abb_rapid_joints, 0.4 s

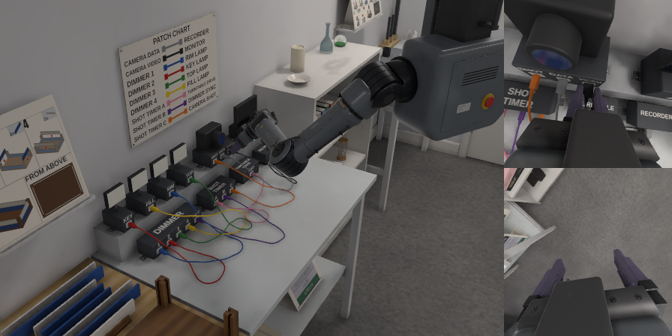R joints 83 69 -102 88 -71 -2 109, 448 -490 176, 0 0 -100, 0 -100 0, 94. L joints 23 38 -28 84 -20 -62 78, 628 406 137, 56 33 -76, 50 -86 0, 20. Torso joints 538. Base. Camera -1008 1194 1126, 76 -40 -51, -47 -88 0
T_ROB_R: MoveAbsJ [83.0,69.2,-102.4,88.2,-71.0,-1.9,109.0], vmax, fine, tool0;
T_ROB_R: g_MoveTo 94.0;
T_ROB_L: MoveAbsJ [22.5,38.0,-27.7,84.2,-20.4,-62.3,78.2], vmax, fine, tool0;
T_ROB_L: g_MoveTo 19.8;
Set_torso [537.8];
Set_base [0.0,0.0,0.0];

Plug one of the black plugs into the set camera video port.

T_ROB_L: MoveAbsJ [22.5,38.2,-28.0,84.3,-20.0,-62.3,78.2], vmax, fine, tool0;
T_ROB_L: g_MoveTo 32.7;
Set_base [-0.2,-0.1,0.0];
